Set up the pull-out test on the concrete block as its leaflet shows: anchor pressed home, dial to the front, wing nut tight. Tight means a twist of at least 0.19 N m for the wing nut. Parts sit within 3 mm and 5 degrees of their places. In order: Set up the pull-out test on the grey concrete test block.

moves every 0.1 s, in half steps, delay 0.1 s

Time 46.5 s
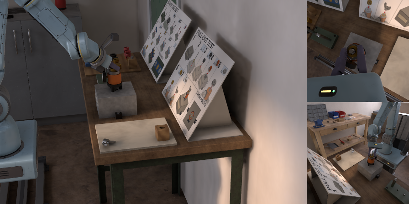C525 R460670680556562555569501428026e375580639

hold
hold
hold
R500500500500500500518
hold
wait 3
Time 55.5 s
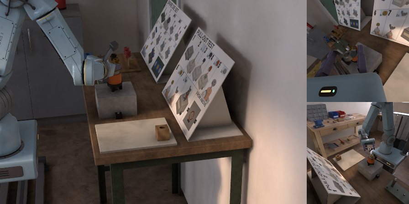C525 R463663672547520586584518449055e393585629

R503474540511496466500
R500492529509498475500
R500510515505500489500
R501512504501500496500
hold
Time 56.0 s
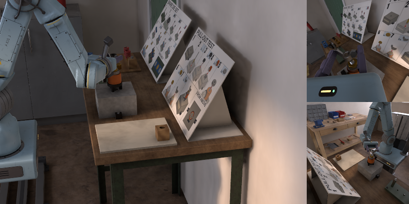C525 R464659681548500588588500452055e400587629

hold
hold
R500502500499500502500
R502506501497500503500
R503508503497500503500
R501508502497500503500
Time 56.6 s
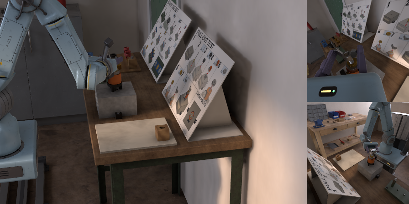C525 R464661681548502588588500452055e400588629

R500508500
R501508498
R502510501
R500510500
R500508500
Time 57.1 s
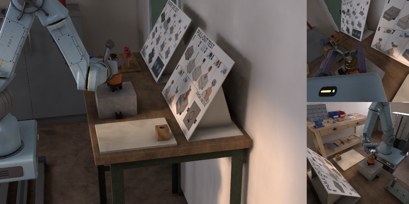C525 R464663681548504588588501452055e402589629

R500504500
hold
hold
R500500500500500500500
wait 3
R500500500500500500516
hold
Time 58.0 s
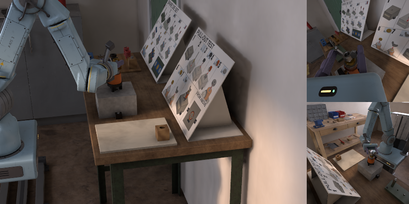C525 R464664681548503588588501452055e403589629

hold
hold
R502494501
R504476499
R506464500494498500500
